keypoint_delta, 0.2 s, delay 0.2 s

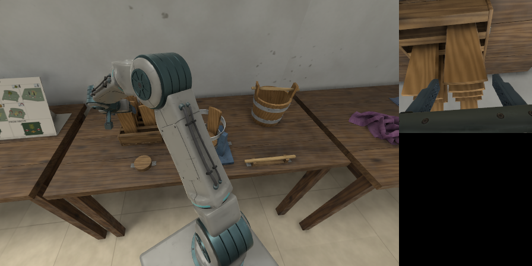R -357 491 624, -8 78 63, -99 0 -12, 87. Base. Camera 678, 0 71 70, 100 0 0

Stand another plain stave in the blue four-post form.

R500510503500499501500499500
